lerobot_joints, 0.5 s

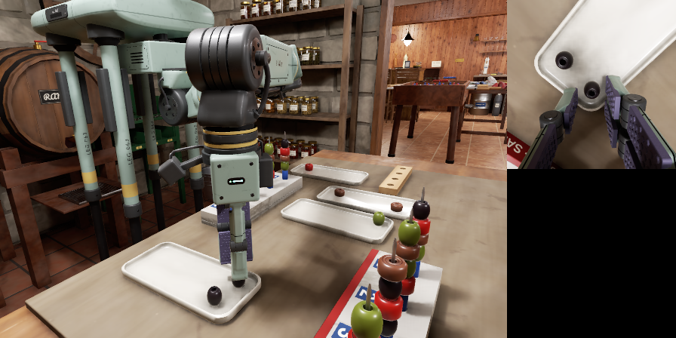R joints 2 104 94 72 76 91 63, 711 -379 60, 0 0 -100, -69 72 0, 28. Torso joints 607. Base. Camera 942 -661 291, -55 78 -29, 82 57 -3
{"j1.pos": 1.6, "j2.pos": 104.1, "j3.pos": 93.6, "j4.pos": 71.9, "j5.pos": 75.7, "j6.pos": 91.1, "j7.pos": 62.8, "grip.pos": 23, "t1.pos": 606.8, "forward.pos": 0.0, "left.pos": 0.0, "turn_left.pos": 0.0}

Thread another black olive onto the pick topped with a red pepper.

{"j1.pos": 1.5, "j2.pos": 102.8, "j3.pos": 94.4, "j4.pos": 72.7, "j5.pos": 76.6, "j6.pos": 89.7, "j7.pos": 62.5, "grip.pos": 23, "t1.pos": 606.9, "forward.pos": 0.0, "left.pos": 0.0, "turn_left.pos": 0.0}
